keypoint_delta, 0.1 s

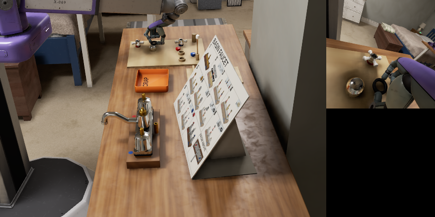R -73 808 1876, -10 98 -14, -82 0 58, 12, tips 17 25 104, 18 71 105, 7 33 76, -8 29 69, -17 30 61. Camera 824, -2 53 85, 100 4 0

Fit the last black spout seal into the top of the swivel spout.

R500494500496499504504499498t500503499i500498500m500501501r500500499l500501502
